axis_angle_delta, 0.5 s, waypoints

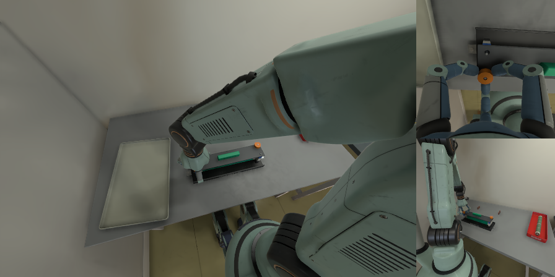R 258 187 81, 0 1 -100, -46 -89 -1, 27, tips 0 -22 132, 18 10 132, -18 11 132. Base. Head -14 56. Camera 51 193 591, 54 -14 -83, -24 -97 0

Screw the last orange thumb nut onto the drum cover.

rotation: 0.00 0.00 1.00 62.1; gripper: 3.1; thumb: 0.0 -0.2 0.1; index: 0.2 0.1 0.0; middle: -0.2 0.1 0.1
base: 0.0 0.0 0.0
